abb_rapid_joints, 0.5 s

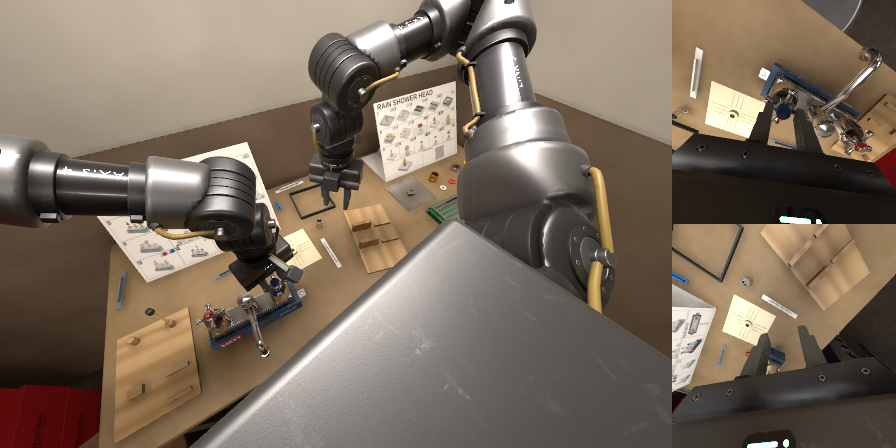R joints 122 46 -118 134 -72 13 50, 402 -300 233, 0 0 -100, -83 -56 0, 40. L joints 110 -16 -112 107 -59 11 -144, 363 -76 153, 1 0 -100, -7 100 0, 29. Torso joints 755. Base. Camera 107 -49 643, 47 -40 -79, -65 -76 0
T_ROB_R: MoveAbsJ [122.0,46.0,-117.6,133.7,-72.5,13.5,50.4], vmax, fine, tool0;
T_ROB_R: g_MoveTo 39.8;
T_ROB_L: MoveAbsJ [110.0,-16.1,-111.8,106.5,-58.8,10.7,-144.1], vmax, fine, tool0;
T_ROB_L: g_MoveTo 29.4;
Set_torso [754.8];
Set_base [0.0,0.0,0.0];

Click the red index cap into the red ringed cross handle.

T_ROB_R: MoveAbsJ [121.9,44.1,-116.7,133.3,-72.1,14.2,50.0], vmax, fine, tool0;
T_ROB_L: MoveAbsJ [112.0,-11.1,-110.2,109.4,-60.2,12.3,-139.1], vmax, fine, tool0;
T_ROB_L: g_MoveTo 39.3;
